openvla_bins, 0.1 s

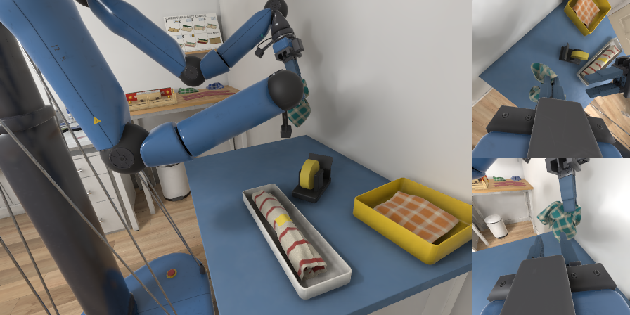R 130 -171 678, 17 -19 97, 94 -26 -22, 35. L 190 -242 752, 30 95 5, -59 22 -78, 6. Base. Camera 397, -10 -90 -42

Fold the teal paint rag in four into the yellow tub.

128 128 128 128 128 128 94 128 128 128 128 128 128 12 128 128 128
